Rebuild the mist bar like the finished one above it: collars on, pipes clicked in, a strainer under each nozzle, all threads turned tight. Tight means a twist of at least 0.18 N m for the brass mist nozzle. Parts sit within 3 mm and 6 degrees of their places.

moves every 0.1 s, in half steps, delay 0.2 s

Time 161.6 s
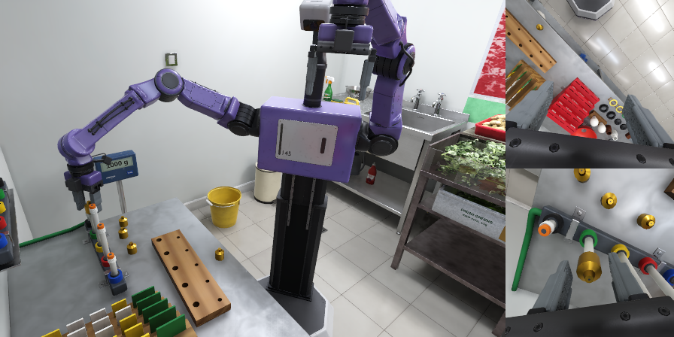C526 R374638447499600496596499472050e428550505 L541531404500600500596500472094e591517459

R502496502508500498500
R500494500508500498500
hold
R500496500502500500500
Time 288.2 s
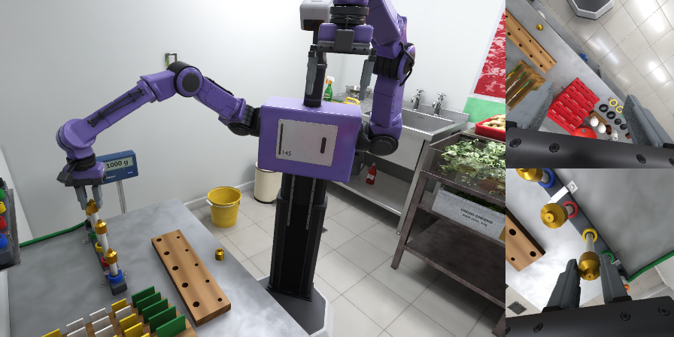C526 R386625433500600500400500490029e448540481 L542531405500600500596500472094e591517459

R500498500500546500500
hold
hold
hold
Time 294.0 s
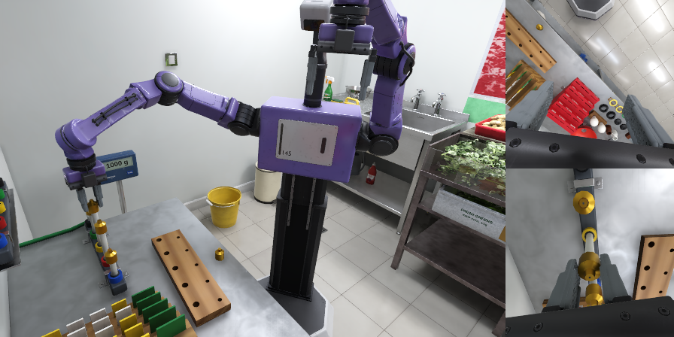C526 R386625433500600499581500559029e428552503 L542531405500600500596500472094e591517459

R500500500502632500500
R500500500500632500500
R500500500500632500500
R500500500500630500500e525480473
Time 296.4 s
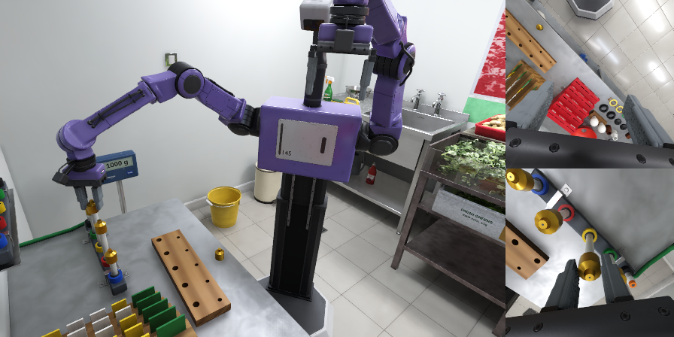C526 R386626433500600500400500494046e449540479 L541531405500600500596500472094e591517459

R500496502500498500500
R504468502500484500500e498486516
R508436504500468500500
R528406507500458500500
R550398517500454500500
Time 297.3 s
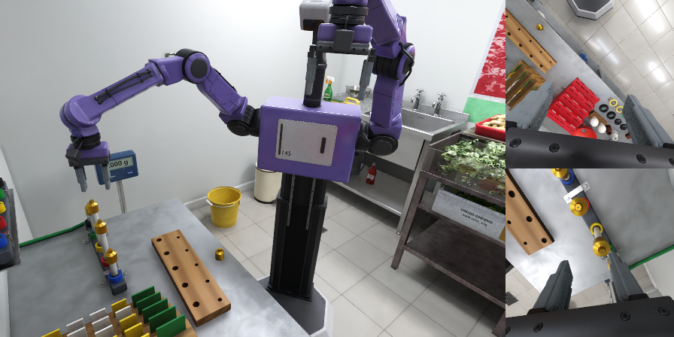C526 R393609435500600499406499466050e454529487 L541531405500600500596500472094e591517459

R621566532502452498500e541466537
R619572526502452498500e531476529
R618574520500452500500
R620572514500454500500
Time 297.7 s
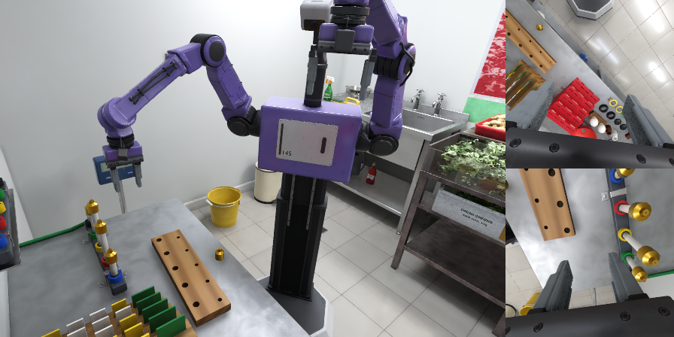C526 R413614441500600500419499441050e465519495 L542531405500600500596500472094e591517459

R620572508500454498500
R620570500502452498500
R618572492500452498500
R618572484500452500500
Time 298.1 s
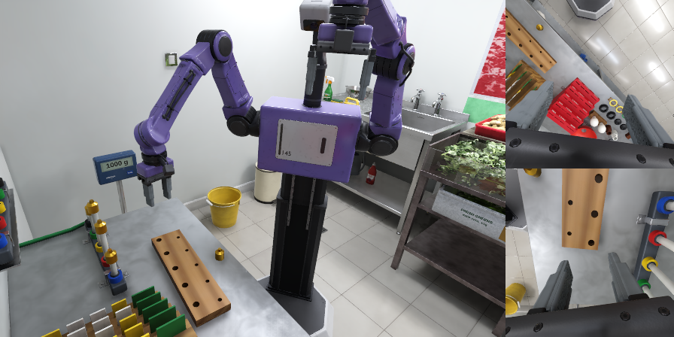C526 R434627444499600500439499421050e470517497 L541531405500600500596500472094e591517459

R618572480500454500500e515516452
R618570476500454498500e517522444
R615572474500454498500e519530436
R609576474500452498500
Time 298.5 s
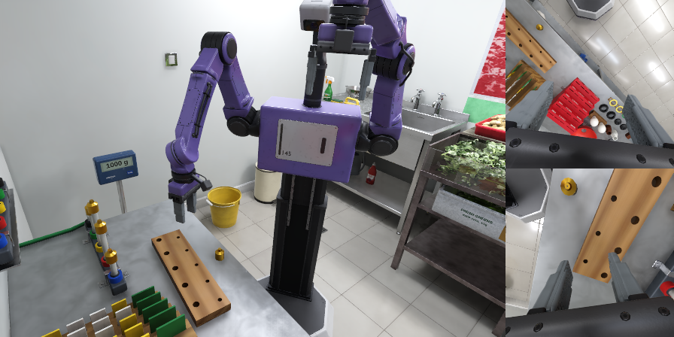C526 R454639442499600500464500407050e474518490 L541531405500600500596500472094e591517459

R590576478500452498500
R568570483498454498500
R538548489498470498500
R518524496498484500500
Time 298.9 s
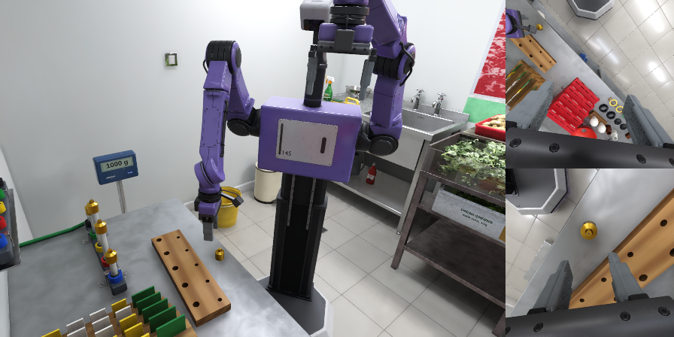C526 R473652438499600501492501400050e478524478 L542531405500600500596500472094e591517459

hold
hold
hold
hold
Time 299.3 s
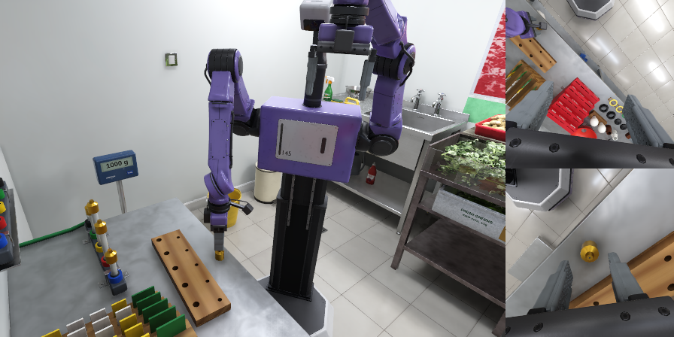C526 R478658437500600500506500400050e480528473 L541531405500600500596500472094e591517459

hold
R496500498
hold
hold
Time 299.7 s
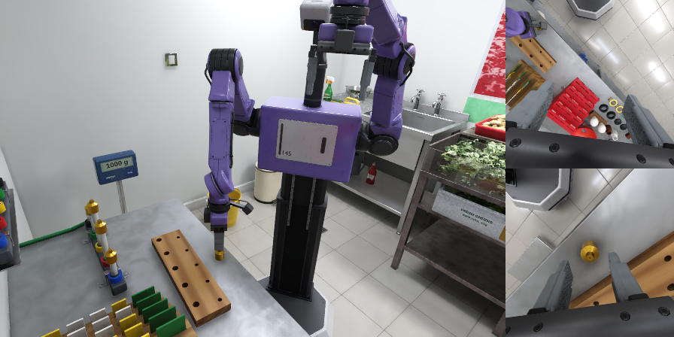C526 R478658436500600500506500400050e480528473 L542531405500600500596500472094e591517459

hold
R500528500
R502552498
R502568498
R502560498
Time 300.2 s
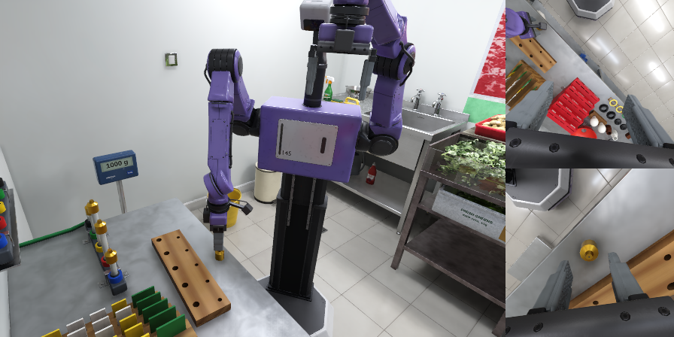C526 R478659436500600500506500400050e479528473 L542531405500600500596500472094e591517459

R502540500
hold
hold
hold
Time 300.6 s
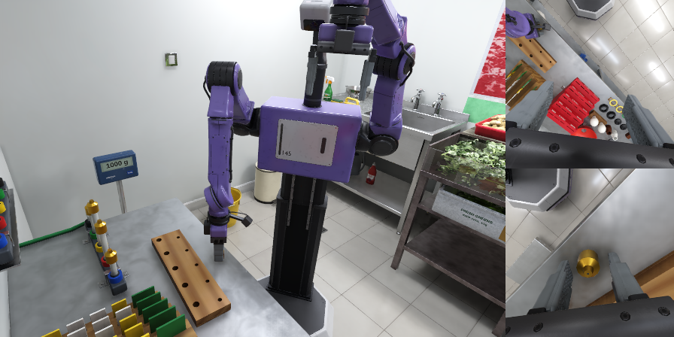C526 R478670436500600500506500400050e480536465 L541531404500600500596500472094e591517459

hold
R500500500500500500476
hold
R500500500
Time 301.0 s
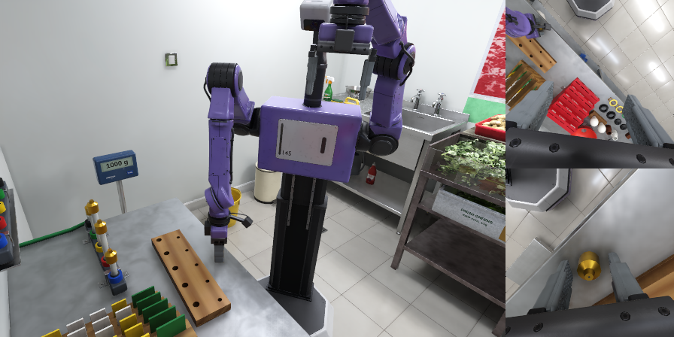C526 R478670436500600500506500400050e480536465 L542531405500600500596500472094e591517459

hold
R498494500
R490472504500496500495
R476448510500490500500
R445440527500484500500
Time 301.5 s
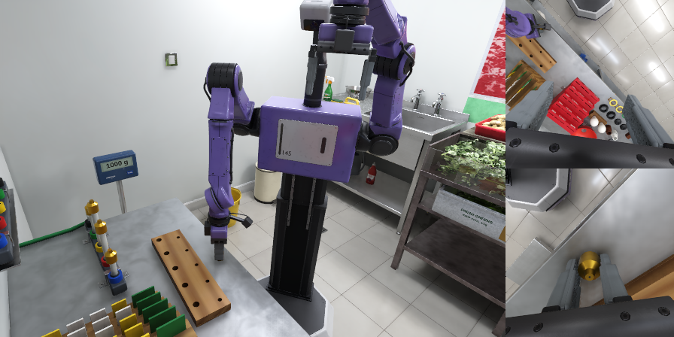C526 R478670436500600500506500400029e480536465 L542531405500600500596500472094e591517459

R415444542500482498500
R393456552502480498500
R385462554502480500500e416478580
R383466554502478502500e422484582
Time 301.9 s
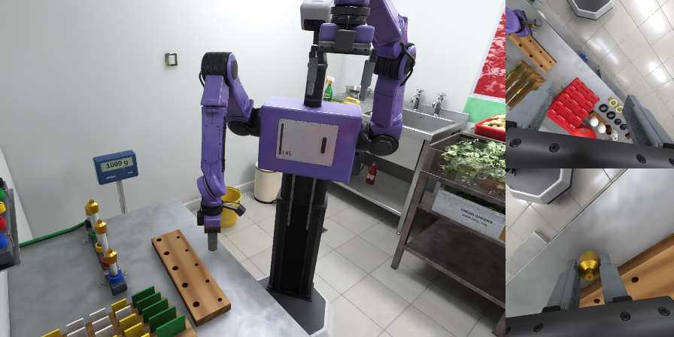C526 R470661440500600499514499401029e473529473 L542531404500600500596500472094e591517459

R383464552500478502500e426488585
R383464550500478502500e434492587
R383464548500478502500
R379464544502478502500
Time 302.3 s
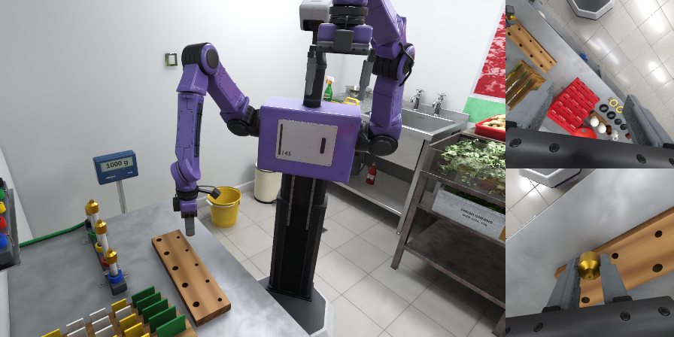C526 R450655449500600500526500404029e459526488 L541531405500600500596500472094e591517459

R377464538502478500500
R373464533502480500500
R373464529500480502500
R372464525500480502500e467520541
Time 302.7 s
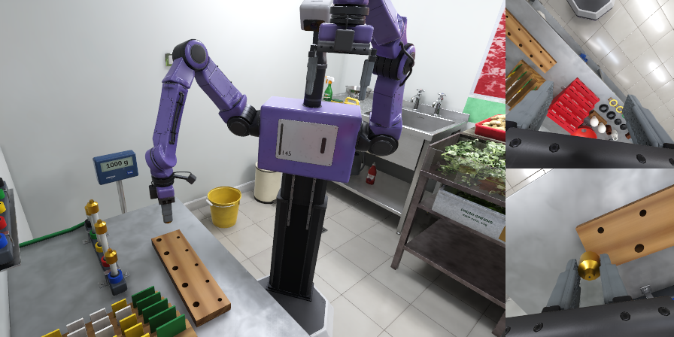C526 R430648456500600500539500408029e448526503 L542531405500600500596500472094e591517459

R372462521500478502500e476518518
R370462515502478502500e480520498
R370464509500478502500e476526490
R370464503500478502500e466538495
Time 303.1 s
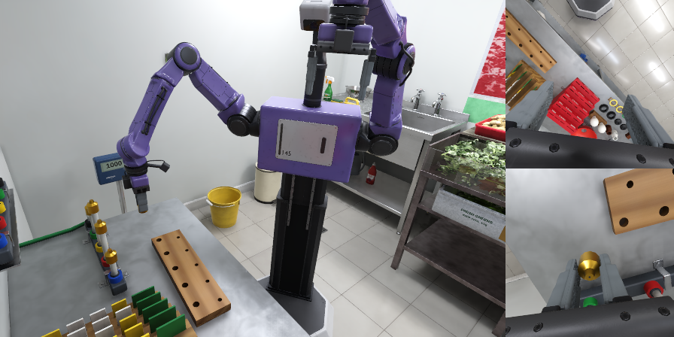C526 R408642461501600500550499413029e442530512 L541531405500600500596500472094e591517459

R370466503500480502500e458550499
R370468503500480502500
R374474503500480502500
R390490500500478502500
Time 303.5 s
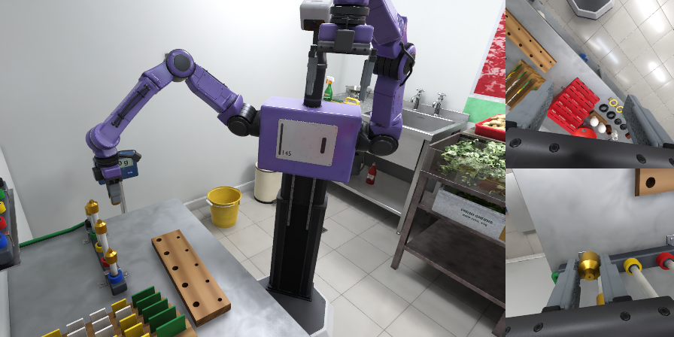C526 R386636462501600500561500421029e436536511 L542531404500600500596500472094e591517459

R414506500500480502500
R448512501500486502500
R476508500
hold
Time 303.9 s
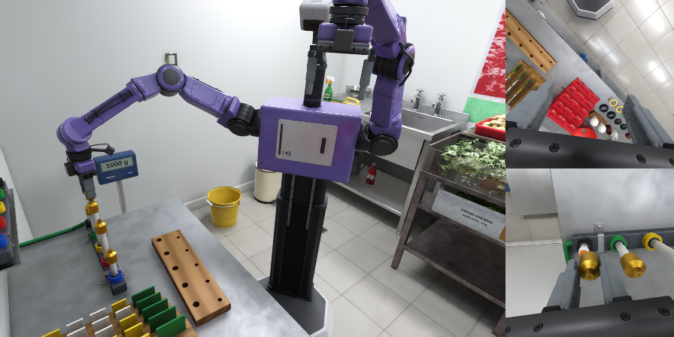C526 R366634462501600500570500429029e429548509 L541531405500600500596500472094e591517459

hold
hold
hold
hold
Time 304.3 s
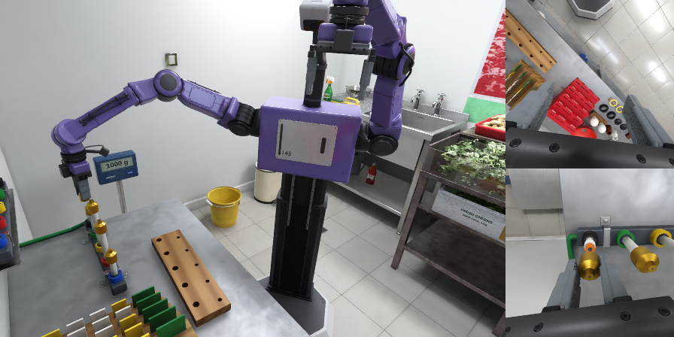C526 R363635462500600500572500431029e427551508 L541531405500600500596500472094e591517459

R500520502490500508500
R502540504480500518500
R504556506471500527500
R506554506471500527500
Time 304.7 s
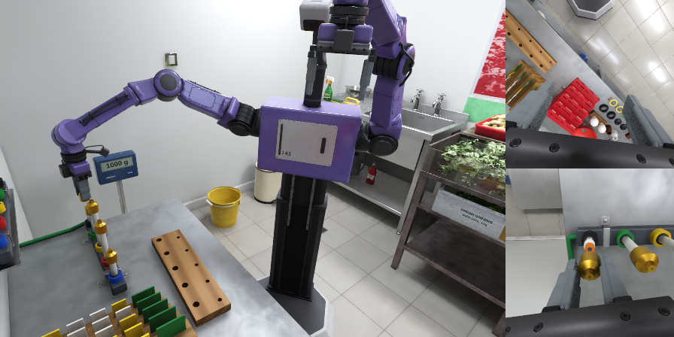C526 R363636462499600499572500431029e427550508 L541531404500600500596500472094e591517459

R506544504478500518500
R506530502
R502518500
R500510498500500502500
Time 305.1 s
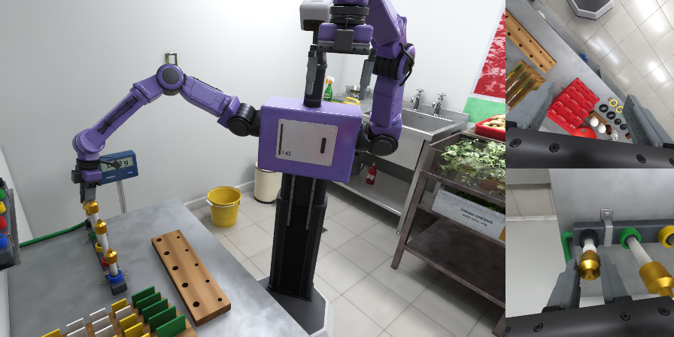C526 R363645463485597483573500431029e428547517 L542531405500600500596500472094e591517459

R498506496
R496502494502500500500
R496502494510500490500e488524484
R494504494520500482500
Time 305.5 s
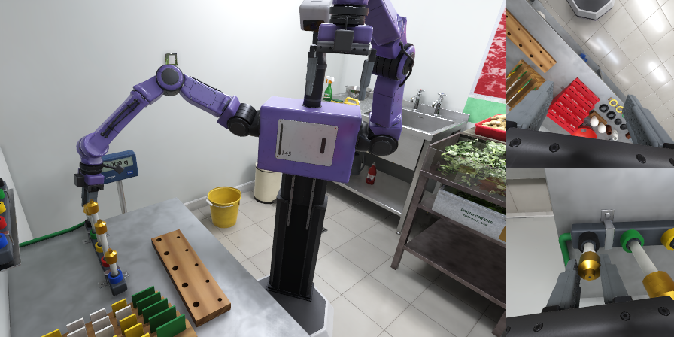C526 R363648463483597482573500431029e428548517 L541531404500600500596500472094e591517459

R496506494525500473500
R498508496525500473500
R500510498518500482500
R500510500
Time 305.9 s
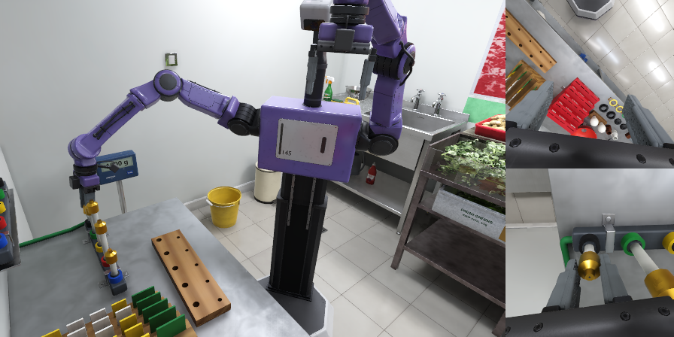C526 R363648463492599492573500431029e425553512 L542531405500600500596500472094e591517459

R500508500502500498500
hold
hold
R500508498500542498500
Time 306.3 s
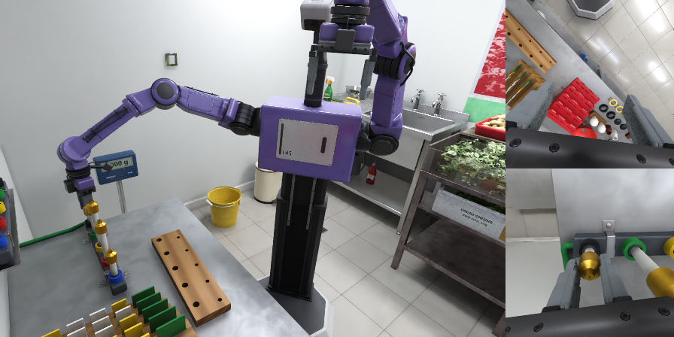C526 R363649463500600499573500431029e424558507 L542531405500600500596500472094e591517459

R500508498500586500500
R500508498500620500500
R498508500500630500500
R498508500500630498500e511496470
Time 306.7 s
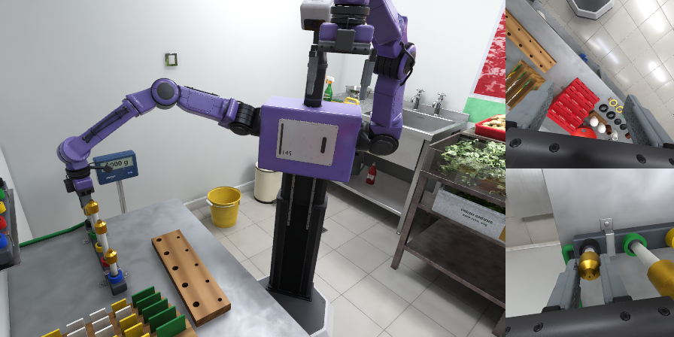C526 R363649463500600500558500418029e425557505 L542531405500600500596500472094e591517459

R498506500500632498500e511498472
R498506498500632500500
R498506498500632500500
R498506498500630500500
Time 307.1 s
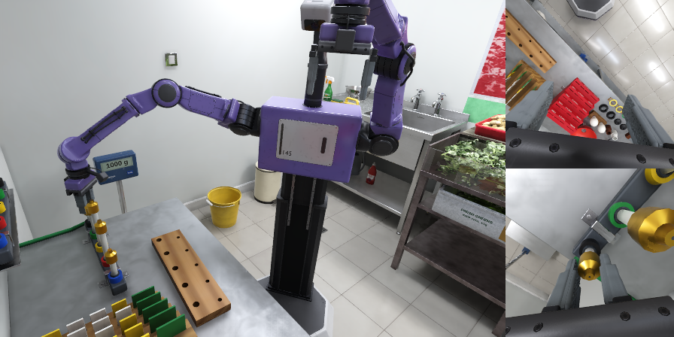C526 R363649463500600500485500401029e427556499 L542531405500600500596500472094e591517459

R498506500500630500500
R498504500500632500500
R498504500500632500500
R498504500500632500500
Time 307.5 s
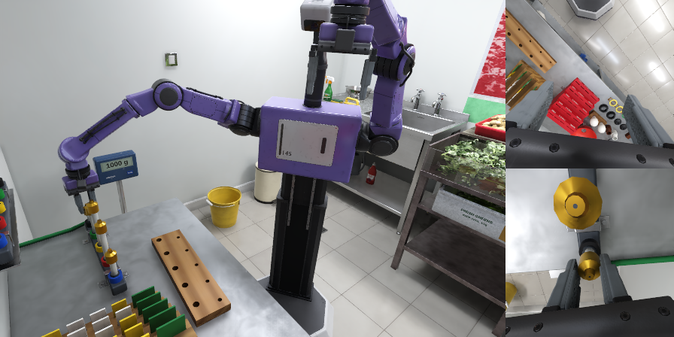C526 R363649463500600500420500439029e430555494 L542531405500600500596500472094e591517459

R498504500502632502500
R498502500502632500500
R498502500502624500500
R498502498500588500500
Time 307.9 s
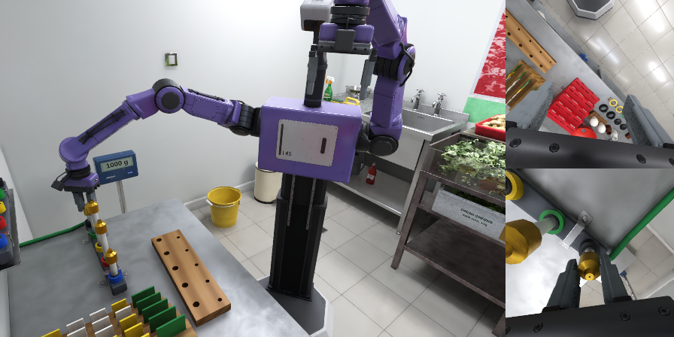C526 R363649463500600499401500513029e432555488 L542531405500600500596500472094e591517459

hold
R498502500500516502500
hold
hold
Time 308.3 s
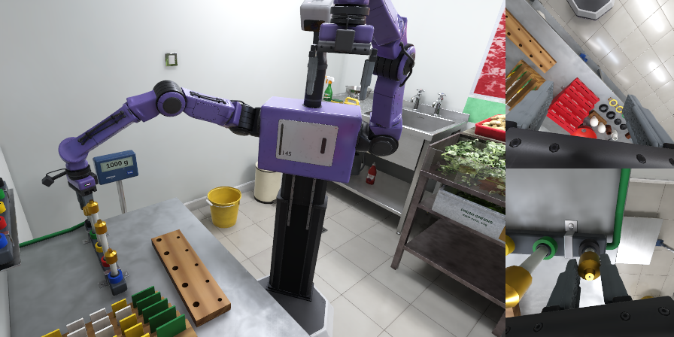C526 R363649463500600500423500564029e434556485 L542531405500600500596500472094e591517459

hold
R498502500500500500510
hold
hold
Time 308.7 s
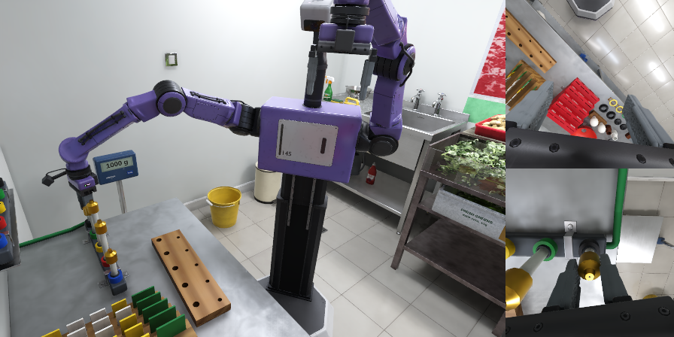C526 R363649463500600500424500565029e434556485 L542531405500600500596500472094e591517459

hold
R500500500500494500500
R500498500500456500500
R500500500500414500500e488494524
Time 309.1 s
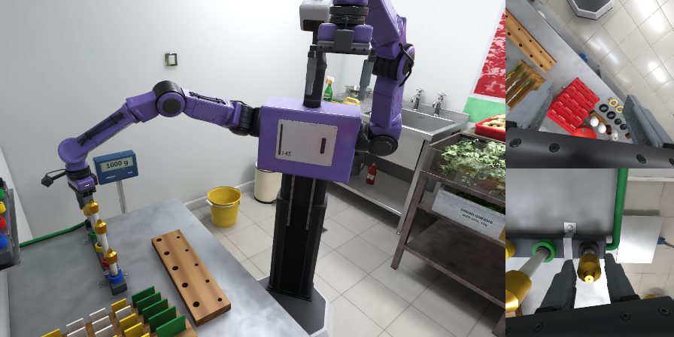C526 R363650463500600500424500565039e434556485 L541531405500600500596500472094e591517458

R500500500500382500500
R500500500500370500500
R500500500500368500500
R500498500500368500500
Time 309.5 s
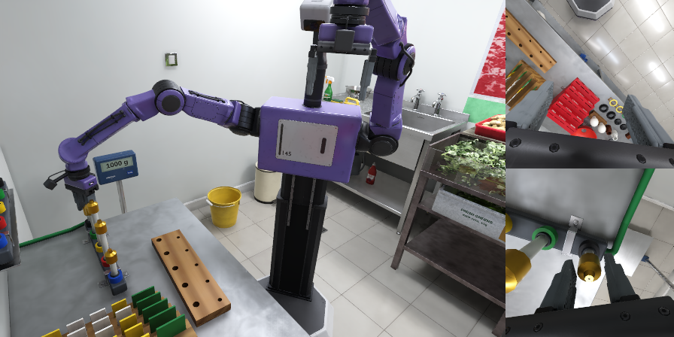C526 R363650463500600500405500531039e433555488 L542531405500600500596500472094e591517459

R500498498500368500500
R500498500500366500500
R500500500500366498500
R502500500500366498500
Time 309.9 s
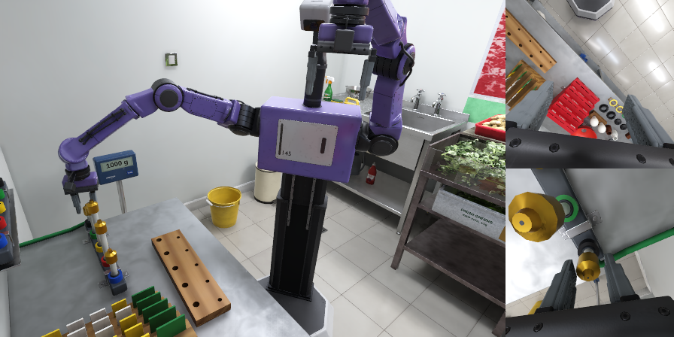C526 R363650463500600500411500454039e430555493 L542531405500600500596500472094e591517459

R502500500500368500500
R502500498500368500500
R502500498500368500500e485510538
R502500500500368500500
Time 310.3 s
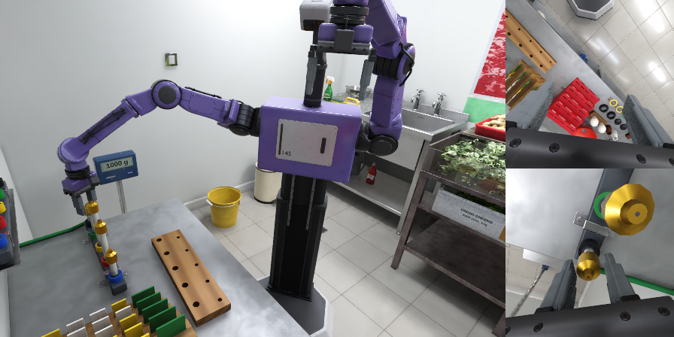C526 R363650463500600500471500404039e428555498 L541531405500600500596500472094e591517459

R500500502500368500500
R500500500500368500500
R500500500500368500500
R502498500500368500500
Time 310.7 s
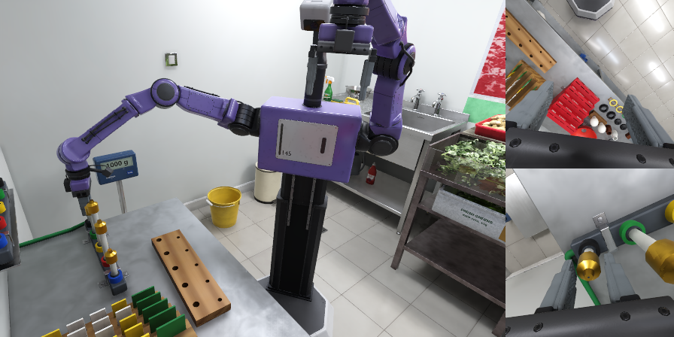C526 R363650462500600500548500412039e425557504 L542531405500600500596500472094e591517459

R502498500500368500500
R502498500500366500500e489522532
R500500500500366500500
R500500500500368500500
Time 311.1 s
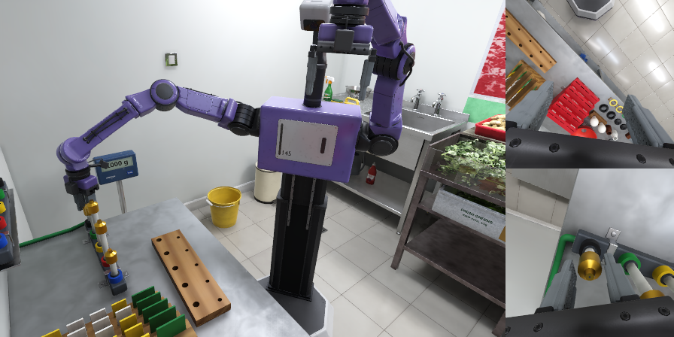C526 R363650463500600500596500473039e423560510 L541531405500600500596500472094e591517459

R500500500500368500500
R502500500500368500500
R502500500500368500500e492526522
R500500500500368500500
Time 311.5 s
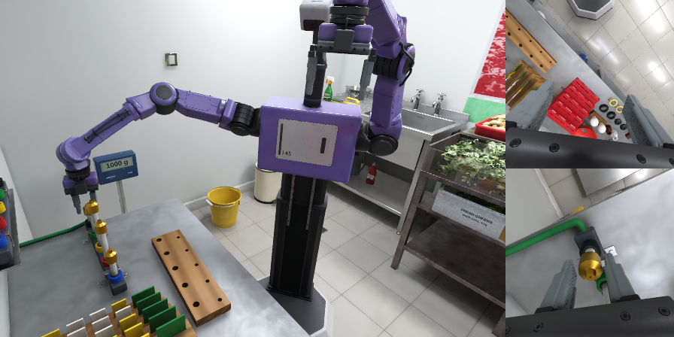C526 R363650463500600500587500550039e422564514 L541531405500600500596500472094e591517459

R500500502500368500500
R498500502500374500500
R500500500500410500500
hold
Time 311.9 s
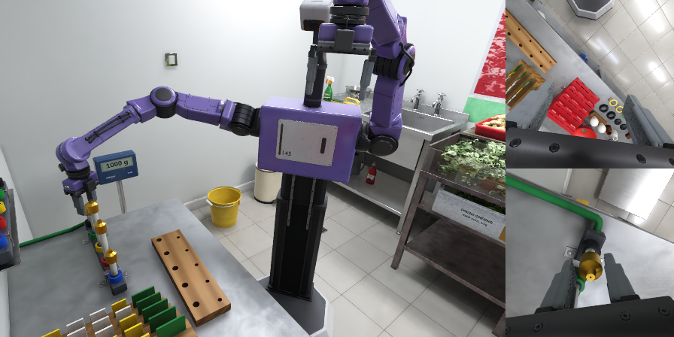C526 R363650463500600500525500597039e420568517 L542531405500600500596500472094e591517459

hold
hold
hold
hold
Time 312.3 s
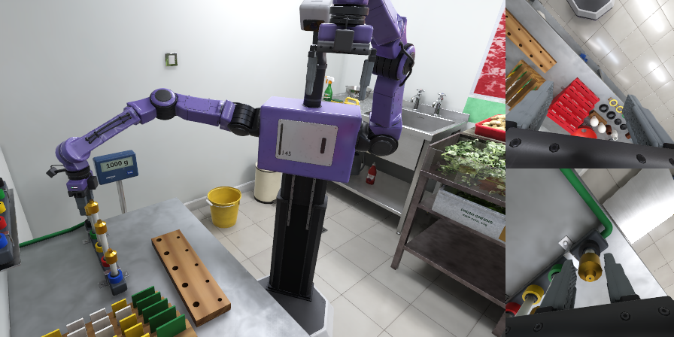C526 R363650463500600500486500599039e420569518 L541531405500600500596500472094e591517459

hold
R502498500
hold
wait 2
R502500502500500500483
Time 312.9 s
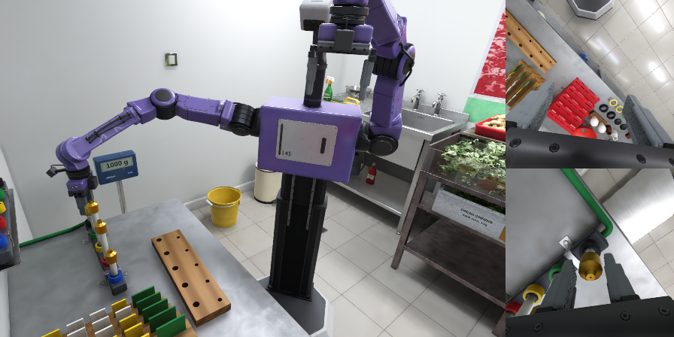C526 R363649463500600500486500599039e420569519 L542531405500600500596500472094e591517459

hold
R500500500
R500500500
hold
hold
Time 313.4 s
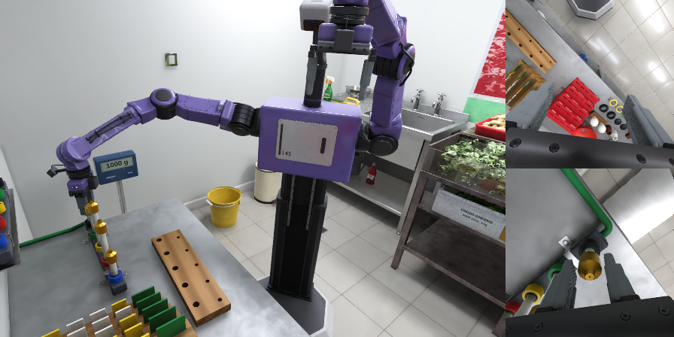C526 R363649463500600500486500599038e420569519 L541531405500600500596500472094e591517459

R500500500500506500500
R500500500500544500500
R500500500500586500490e502492494
R502500500500620500500
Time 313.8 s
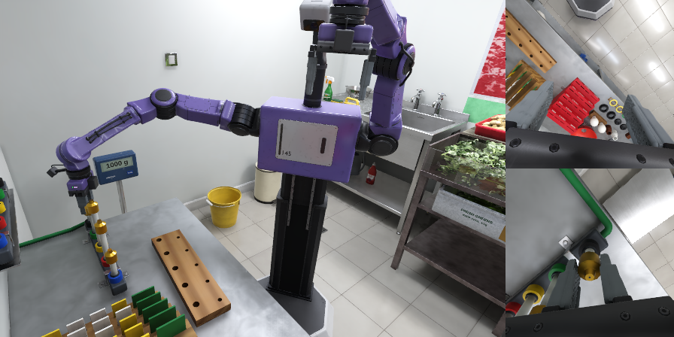C526 R363649463500600500488500599029e420569519 L541531405500600500596500472094e591517459

R502500500500630500500
R502500500500634500500
R502500500502634500500
R502500500502634500500e506478476
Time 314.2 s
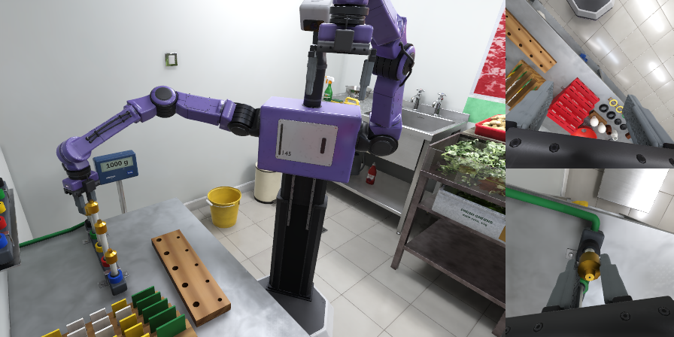C526 R363650463500600500553500585029e421567518 L541531405500600500596500472094e591517459

R502500500502634500500
R502500500500634500500
R502500500500634500500
R500500500500634500500
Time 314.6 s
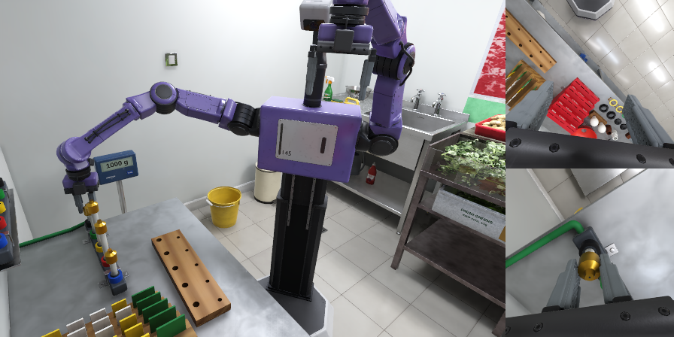C526 R363650463500600500598500520029e422563514 L541531405500600500596500472094e591517459

R500500500500634498500
R500500500500634498500e511486470
R502500500500634500500
R502500500500632500500
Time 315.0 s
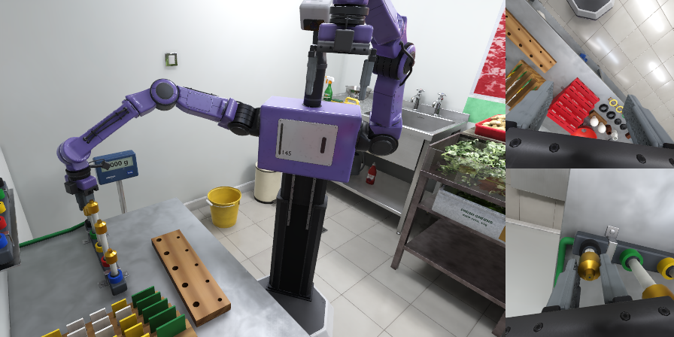C526 R363650463500600500583500444029e424559508 L542531405500600500596500472094e591517459

R502500500500632500500
R500500500500634500500
R500500500500634500500e511494468
R500500500500634500500
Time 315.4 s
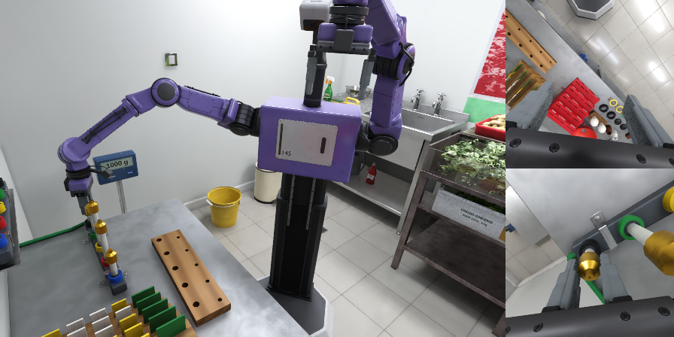C526 R363650463500600500518500402029e426556503 L541531405500600500596500472094e591517459

R500500500500634500500
R500500500500634500500
R500500500500634500500
R500500500500632500500
